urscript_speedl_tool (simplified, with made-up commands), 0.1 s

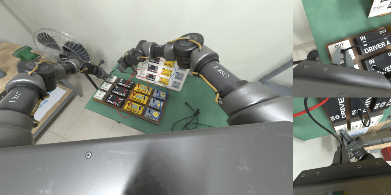R -209 530 534, -66 71 26, -37 0 -93, 3. L -313 658 571, 43 84 34, 62 0 -79, 12. Base. Camera 727, 0 87 48, 100 0 0

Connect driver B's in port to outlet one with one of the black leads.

right: speedl(in_tool([0.001, 0.003, -0.002, 0.02, -0.01, -0.03]), a=5)
right: rq_move(209)
left: speedl(in_tool([0.000, 0.000, 0.000, 0.02, -0.03, 0.02]), a=5)
left: rq_move(193)
set_base([0.000, 0.000, 0.00])
